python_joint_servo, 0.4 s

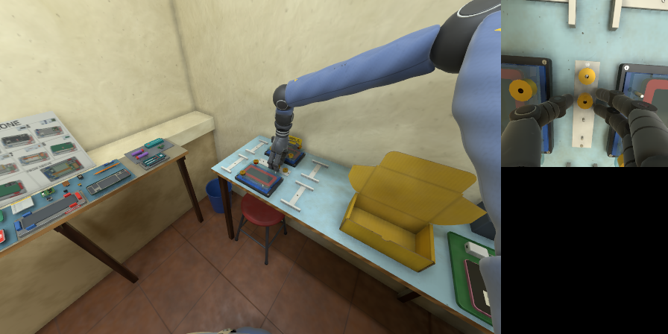R joints 115 16 -127 93 -60 22 15, 826 -53 27, 0 -1 -100, -86 51 0, 35, tips 0 -30 177, 15 28 178, -15 28 178. Torso joints 555. Base. Camera 142 7 580, 76 10 -64, 12 -99 0
arm.servo_j([2.002, 0.280, -2.217, 1.615, -1.044, 0.385, 0.263])
arm.gripper.move(0.035)
arm.move_thumb(0.000, -0.030, 0.177)
arm.move_index(0.015, 0.028, 0.178)
arm.move_middle(-0.015, 0.028, 0.178)
torso.move(0.555)
base.move(0.000, 0.000, 0.000)

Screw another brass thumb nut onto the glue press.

arm.gripper.move(0.025)
arm.move_thumb(0.000, -0.025, 0.177)
arm.move_index(0.015, 0.024, 0.178)
arm.move_middle(-0.015, 0.023, 0.178)
